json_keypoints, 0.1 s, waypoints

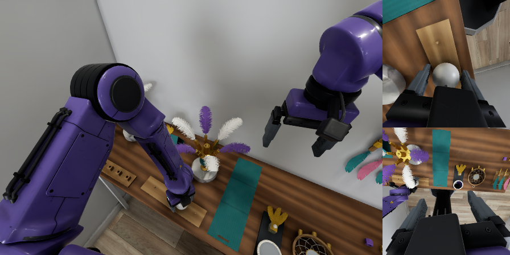R 401 -139 447, 0 0 -100, 0 -100 0, 94. L 356 116 44, 0 0 -100, -72 70 1, 70. Base. Camera 128 19 740, 66 17 -73, 24 -97 0
{"right": {"points": [401.2, -138.6, 567.2, 401.4, -81.6, 447.2, 401.2, -195.6, 447.2]}, "left": {"points": [356.2, 115.8, 163.9, 323.6, 147.7, 44.1, 388.1, 84.9, 43.7]}, "base": [0.0, 0.0, 0.000]}

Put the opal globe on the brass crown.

{"right": {"points": [400.0, -138.6, 567.4, 400.2, -81.6, 447.5, 400.0, -195.6, 447.4]}, "left": {"points": [355.3, 116.1, 162.1, 324.1, 148.1, 41.9, 387.8, 84.5, 42.2]}, "base": [0.1, 0.0, -0.001]}
